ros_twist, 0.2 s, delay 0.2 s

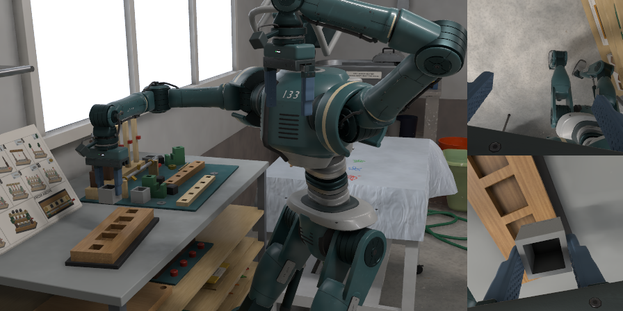R 514 -249 127, 0 0 -100, 63 -77 0, 45. L 300 298 419, 0 0 -100, 0 -100 0, 110. Base. Camera 939 1193 613, -48 -84 -26, -86 50 -2

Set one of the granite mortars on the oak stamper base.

right_twist: {linear: {x: 0.000, y: 0.000, z: 0.000}, angular: {x: 0.00, y: 0.00, z: 0.00}}
right_gripper: {position: 0.035}
left_twist: {linear: {x: 0.000, y: 0.000, z: 0.000}, angular: {x: 0.00, y: 0.00, z: 0.00}}
left_gripper: {position: 0.110}
cmd_vel: {linear: {x: 0.037, y: 0.037}, angular: {z: 0.30}}
